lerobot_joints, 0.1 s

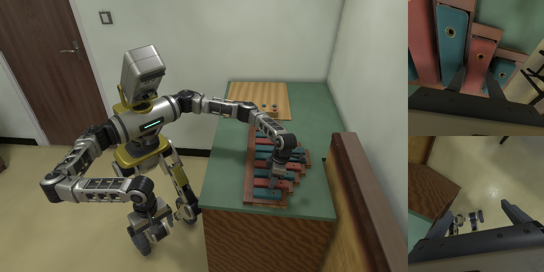R joints 101 42 -91 85 -82 97 -137, 502 -229 899, 0 0 -100, 0 -100 0, 110. L joints 84 36 -74 58 -92 102 64, 550 280 829, -13 -12 -98, 67 -74 0, 47. Torso joints 270. Base. Camera 1030 -365 1652, -66 45 -60, 61 79 -7
{"right_j1.pos": 101.1, "right_j2.pos": 42.3, "right_j3.pos": -90.8, "right_j4.pos": 84.6, "right_j5.pos": -82.4, "right_j6.pos": 97.4, "right_j7.pos": -137.3, "right_grip.pos": 100, "left_j1.pos": 83.8, "left_j2.pos": 36.4, "left_j3.pos": -74.5, "left_j4.pos": 57.5, "left_j5.pos": -91.6, "left_j6.pos": 101.8, "left_j7.pos": 63.7, "left_grip.pos": 43, "t1.pos": 269.5, "forward.pos": 0.0, "left.pos": 0.0, "turn_left.pos": 0.0}

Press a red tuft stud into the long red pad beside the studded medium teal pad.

{"right_j1.pos": 101.1, "right_j2.pos": 42.4, "right_j3.pos": -90.8, "right_j4.pos": 84.7, "right_j5.pos": -82.4, "right_j6.pos": 97.4, "right_j7.pos": -137.2, "right_grip.pos": 100, "left_j1.pos": 86.2, "left_j2.pos": 38.2, "left_j3.pos": -73.7, "left_j4.pos": 59.3, "left_j5.pos": -90.6, "left_j6.pos": 104.8, "left_j7.pos": 64.2, "left_grip.pos": 43, "t1.pos": 269.6, "forward.pos": -0.3, "left.pos": 0.0, "turn_left.pos": 0.0}
